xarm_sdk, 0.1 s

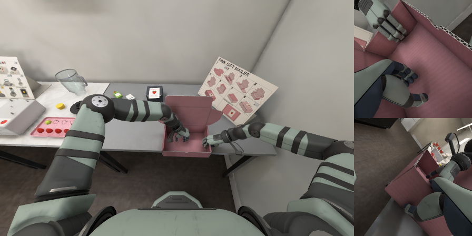R 407 -176 820, 2 17 -98, 4 98 18, 4, tips 13 33 102, 17 49 104, 4 50 104, -11 51 102. L 453 -23 821, -3 24 -97, -12 96 25, 35, tips 13 -16 105, 17 -63 105, 3 -63 106, -11 -64 103. Base. Head 0 52. Camera 124 -3 1453, 62 0 -79, 0 -100 0
right.set_servo_cartesian([407.5, -176.2, 820.5, 169.9, 0.6, 177.4])
right.set_gripper_position(43)
right.move_thumb(12.6, 32.5, 102.2)
right.move_index(17.4, 48.8, 104.4)
right.move_middle(3.5, 49.7, 104.1)
right.move_ring(-10.6, 50.7, 101.7)
left.set_servo_cartesian([452.6, -23.4, 820.7, 165.7, 0.0, -173.2])
left.set_gripper_position(370)
left.move_thumb(12.6, -15.6, 104.7)
left.move_index(17.3, -63.3, 105.3)
left.move_middle(3.1, -63.3, 105.5)
left.move_ring(-10.9, -64.1, 102.6)
base.move(0.0, 0.0, 0.0)
head.move(0.0, 52.0)

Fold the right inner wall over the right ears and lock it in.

right.set_servo_cartesian([407.0, -174.6, 820.7, 171.7, 0.1, 177.4])
right.set_gripper_position(2)
right.move_thumb(14.7, 46.7, 97.1)
right.move_index(16.7, 41.1, 101.2)
right.move_middle(3.7, 46.0, 102.9)
right.move_ring(-10.4, 49.2, 101.3)
left.set_servo_cartesian([453.1, -20.7, 814.8, 164.9, -0.1, -173.1])
left.set_gripper_position(423)
left.move_thumb(12.1, -16.2, 104.7)
left.move_index(17.1, -72.5, 105.9)
left.move_middle(4.1, -63.4, 105.5)
base.move(0.0, 0.1, 0.0)
